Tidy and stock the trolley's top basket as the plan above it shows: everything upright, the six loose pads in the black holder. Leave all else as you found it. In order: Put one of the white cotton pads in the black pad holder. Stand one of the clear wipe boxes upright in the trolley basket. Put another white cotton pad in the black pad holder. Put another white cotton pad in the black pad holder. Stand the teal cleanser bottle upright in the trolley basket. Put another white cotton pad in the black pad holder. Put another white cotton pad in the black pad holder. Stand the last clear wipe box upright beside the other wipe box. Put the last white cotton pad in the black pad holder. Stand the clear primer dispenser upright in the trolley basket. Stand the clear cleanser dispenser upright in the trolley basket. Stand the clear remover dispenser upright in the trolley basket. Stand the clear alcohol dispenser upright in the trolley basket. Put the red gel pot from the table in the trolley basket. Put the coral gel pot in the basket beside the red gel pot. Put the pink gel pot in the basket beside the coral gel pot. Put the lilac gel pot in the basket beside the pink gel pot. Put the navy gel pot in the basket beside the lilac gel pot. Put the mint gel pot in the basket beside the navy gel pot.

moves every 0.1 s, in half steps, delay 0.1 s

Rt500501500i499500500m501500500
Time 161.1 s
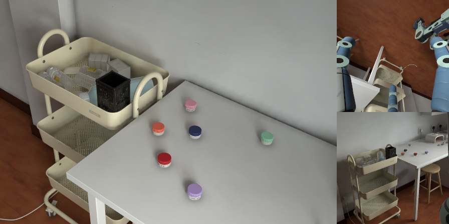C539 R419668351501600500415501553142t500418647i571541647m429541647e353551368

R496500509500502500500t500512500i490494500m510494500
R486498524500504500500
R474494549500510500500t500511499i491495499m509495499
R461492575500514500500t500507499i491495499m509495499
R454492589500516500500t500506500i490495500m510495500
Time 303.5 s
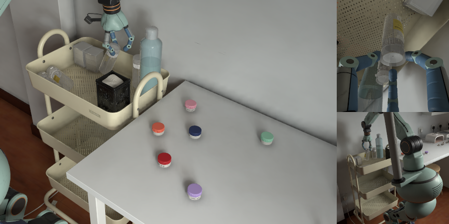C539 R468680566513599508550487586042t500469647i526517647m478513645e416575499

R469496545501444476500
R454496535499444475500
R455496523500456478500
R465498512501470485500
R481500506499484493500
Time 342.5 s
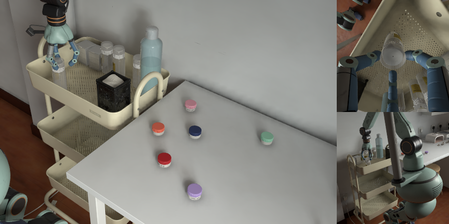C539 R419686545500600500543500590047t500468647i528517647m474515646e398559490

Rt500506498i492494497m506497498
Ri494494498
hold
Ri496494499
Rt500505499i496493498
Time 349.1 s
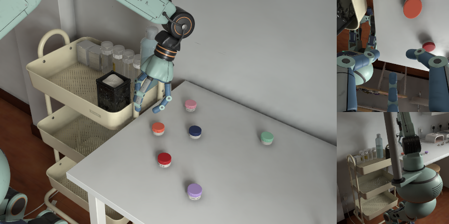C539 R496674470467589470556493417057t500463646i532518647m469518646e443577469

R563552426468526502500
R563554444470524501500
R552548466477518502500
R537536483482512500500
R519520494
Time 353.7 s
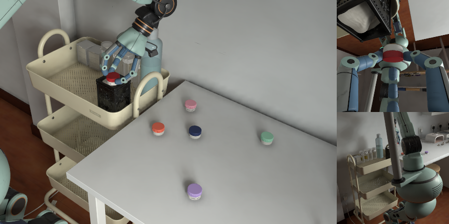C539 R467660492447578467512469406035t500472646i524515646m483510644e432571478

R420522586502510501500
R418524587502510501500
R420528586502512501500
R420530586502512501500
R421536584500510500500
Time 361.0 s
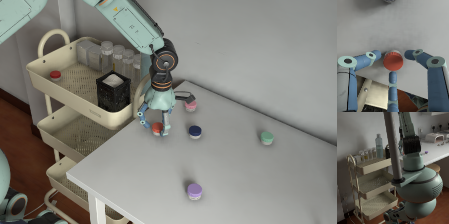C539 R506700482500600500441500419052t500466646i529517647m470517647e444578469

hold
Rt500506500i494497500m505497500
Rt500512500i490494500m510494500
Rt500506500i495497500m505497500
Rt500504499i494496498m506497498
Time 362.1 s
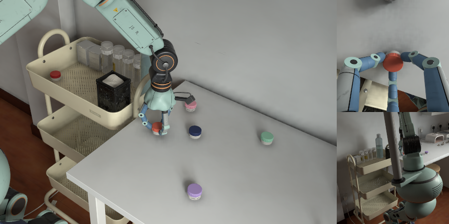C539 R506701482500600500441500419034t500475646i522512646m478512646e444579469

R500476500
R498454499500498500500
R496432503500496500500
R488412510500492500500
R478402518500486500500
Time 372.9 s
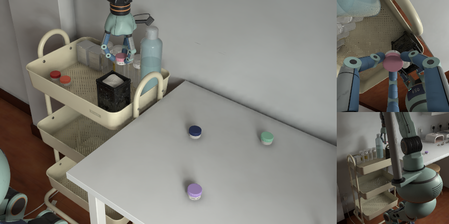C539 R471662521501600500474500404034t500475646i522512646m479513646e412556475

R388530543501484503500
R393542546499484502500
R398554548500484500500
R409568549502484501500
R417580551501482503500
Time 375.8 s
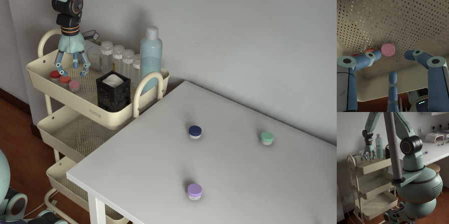C539 R431691544500600500505500400052t500466646i529517646m471517646e404563493

R559420429500504500500
R566432419
R571444414498504499500
R574456407
R578464404497504501500
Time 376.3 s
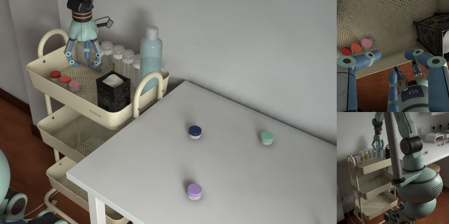C539 R446671524500600501502501400052t500466646i529517646m471517646e402552475

R580470405
R579478407498502499500
R577484406498504499500
R577488406
R578494404498502499500
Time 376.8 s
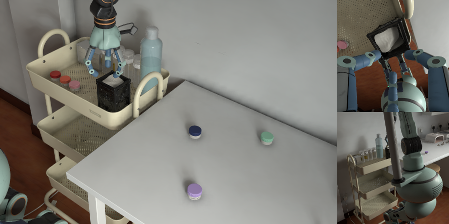C539 R467663498500600500499500400052t500466646i529517646m471517646e405549466

R581498402498504499500
R581502402
R581506402499504497500
R581510402
R582514400498504499500
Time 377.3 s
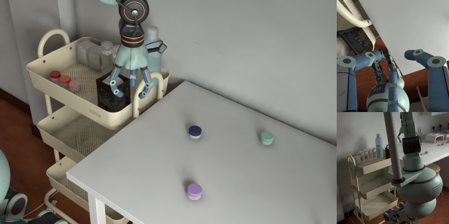C539 R488662472500600500496500400052t500466646i529517646m471517646e416553460

R581518402
R581522404498504499500
R579528407
R580534405501502498500
R575542410501504498500
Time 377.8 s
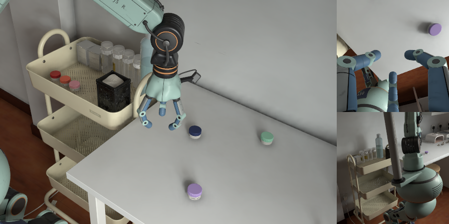C539 R510667445499600500493500400052t500466646i529517646m471517646e434562451

R571550414
R563564422498502499500
R555574433498504499500
R538566454
R524552474
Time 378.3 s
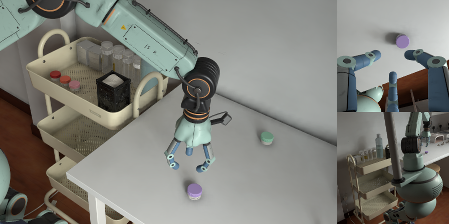C539 R527682423499600501490501400052t500466646i529517646m471517646e452580439

R511528492
hold
hold
hold
R502508501
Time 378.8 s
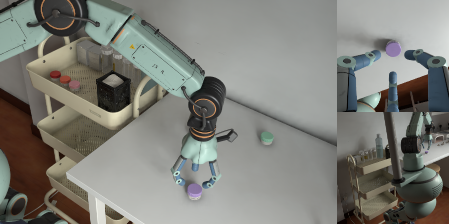C539 R530689419500600500490500401052t500466646i529517646m471517646e455586436

R504518502
R505532503
R505542503
R504542502
R502534501
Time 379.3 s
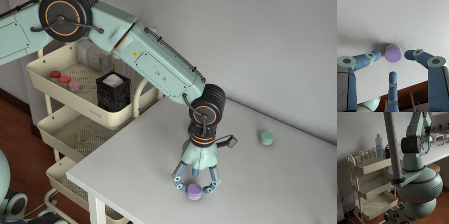C539 R531695419499600500490500401052t500466646i529517646m471517646e458590436

R499524502
R499514502
hold
hold
Rt500504500i496497500m505497500
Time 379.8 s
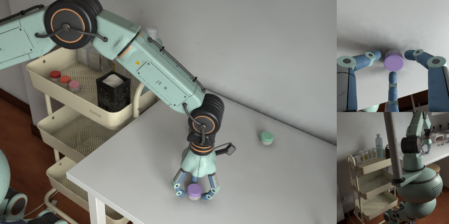C539 R531701420500600500490500401052t500466646i529517646m471517646e459593436

Rt500511500i490494500m510494500
Rm510494500
Rt500500501i499499500m502499500
Rt500502499i495497498m505497498
Rt500505497i492496496m508496496
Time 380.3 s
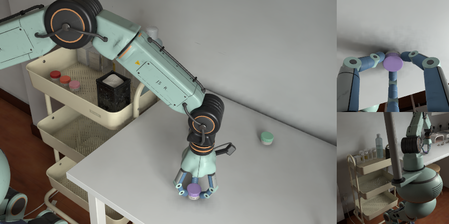C539 R531701420500600500490500401036t500474647i523513647m477513647e459593436

Rt500506498
Rt500506498i492496497m508496497
Rt500505499
hold
hold
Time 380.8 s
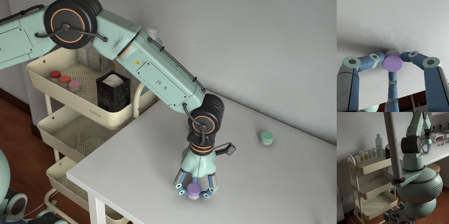C539 R531701420500600500490500401034t500474646i522512646m479512646e459593436

R500490500
R500476500
R496456503500496500500
R492436512500490500500
R478420527500478500500
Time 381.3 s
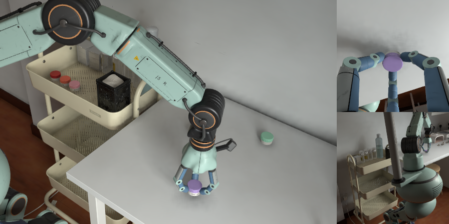C539 R531696420500600500491500400034t500474646i522512646m479512646e458590437

R465414545500468500500
R451420563500464500500
R442432574500462500500
R435442582499460502500
R430450588501460503500
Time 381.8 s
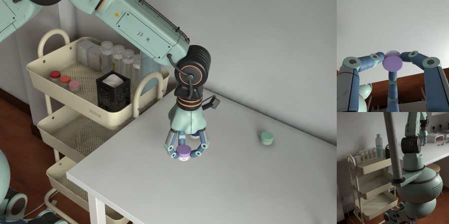C539 R521675433501600500519500402034t500474646i522512646m479512646e445572445

R427458591501460503500
R426464593501462503500
R425470595501460503500
R427474595502460501500
R424480596502460501500
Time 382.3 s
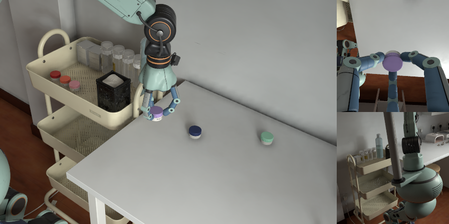C539 R502664458500600499553499415034t500474646i522512646m479512646e426558456

R425484595499462502500
R427490595499462502500
R428494594501462503500
R425498595502462501500
R425504595502462501500
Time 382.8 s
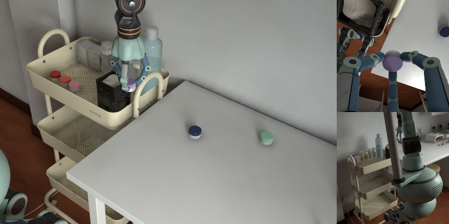C539 R482660484501600499580499441034t500474646i522512646m479512646e411551463

R424510596501460503500
R427516595501460503500
R427526595502460501500
R428534592502462501500
R430542588501462503500
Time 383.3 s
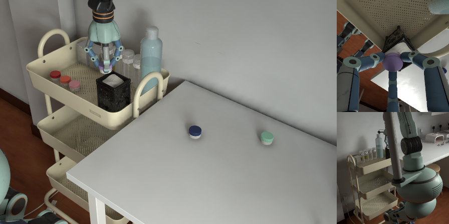C539 R461664510501600499597499474034t500474646i522512646m479512646e404550469

R434552586502460501500
R439568579502460501500
R445580571502460501500
R453596559501460503500
R464604547501462503500
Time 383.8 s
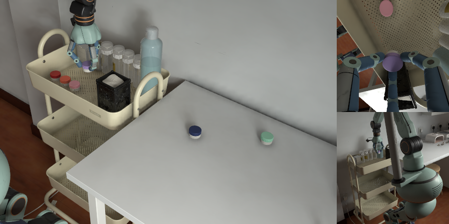C539 R444679532501600499599499511034t500474646i522512646m479512646e405557482

R475608532502464501500
R486600520503470499500
R494580508502480501500
R499556502502490501500
R500532500
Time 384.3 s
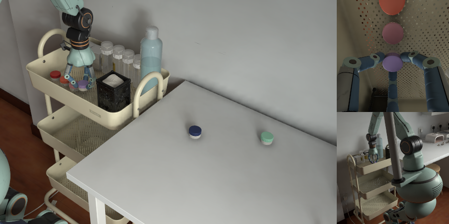C539 R438705540500600499592500539034t500474646i522512646m479512646e411571498

R500516500t500504498i494497498m506498498
Rt500501500i498499500m502499500
Rt500499500i501501500m499500500
Rt500498500i502501500m498501500
hold
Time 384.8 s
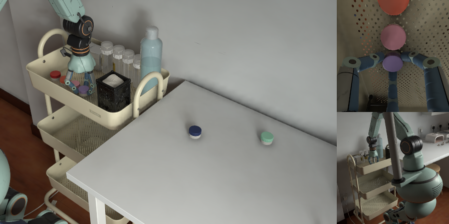C539 R438710540500600500591500540037t500473646i523513646m477513646e413574500

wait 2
Rm499501500
Ri501501500
Rt500499500
Rt500499501
R500498500
R501486498
R503470499t500495500i505503501m495503501
R506440496500504500500
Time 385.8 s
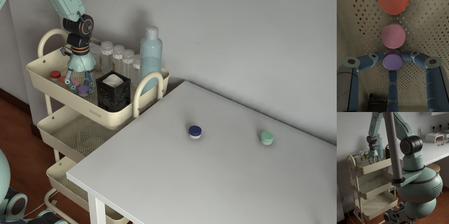C539 R438708540500600500591500540041t500471647i525514646m476514646e412573500

R512410493500506500500
R523394485500510500500m498501500
R537392478500512500500
R551402469500512500500
R564414460497512501500
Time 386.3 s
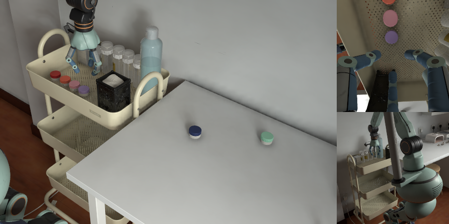C539 R444683536500600501594500533052t500466647i529517647m471517647e407561487

R576426453497512501500
R586438446500512500500
R592452443500512500500
R599460439498512499500
R601474438498512499500
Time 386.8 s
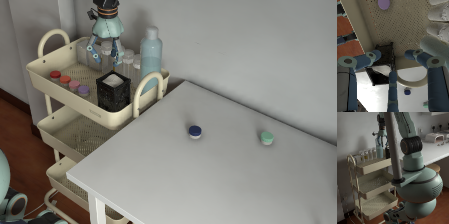C539 R467665522499600500598501522052t500466647i529517647m471517647e409555476

R602484436498512499500
R605492436498512499500
R605500436499512497500
R603510435501514498500
R603516435500514500500
